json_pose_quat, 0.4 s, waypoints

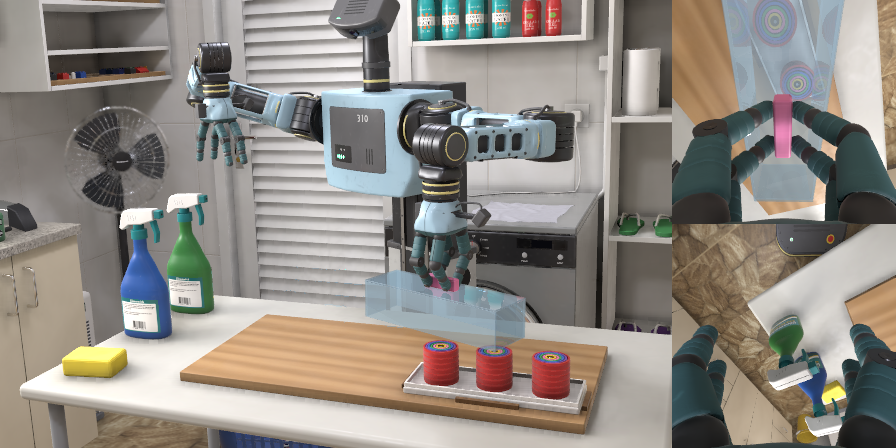R 373 -170 1168, 0 0 -100, 0 100 0, 112, tips 19 -66 131, 19 66 131, -19 66 131, -19 -66 131. L 384 540 1025, 0 -1 -100, 99 13 0, 9, tips 19 12 130, 19 -14 131, -19 -14 131, -19 12 130. Base. Camera 1339 1514 1414, -59 -78 -21, -79 61 -4
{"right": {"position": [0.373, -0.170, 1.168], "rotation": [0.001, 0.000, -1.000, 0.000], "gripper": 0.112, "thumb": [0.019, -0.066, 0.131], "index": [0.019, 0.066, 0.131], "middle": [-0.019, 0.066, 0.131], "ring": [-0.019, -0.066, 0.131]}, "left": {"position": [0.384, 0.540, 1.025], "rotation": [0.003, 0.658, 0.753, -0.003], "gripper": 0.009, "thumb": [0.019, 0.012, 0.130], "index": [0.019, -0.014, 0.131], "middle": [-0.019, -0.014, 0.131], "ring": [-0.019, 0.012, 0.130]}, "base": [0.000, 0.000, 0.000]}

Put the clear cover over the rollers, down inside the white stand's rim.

{"left": {"position": [0.360, 0.633, 1.011], "rotation": [0.001, 0.509, 0.861, 0.001], "gripper": 0.000, "thumb": [0.019, -0.009, 0.120], "index": [0.019, 0.016, 0.113], "middle": [-0.019, 0.016, 0.113], "ring": [-0.019, -0.016, 0.113]}}
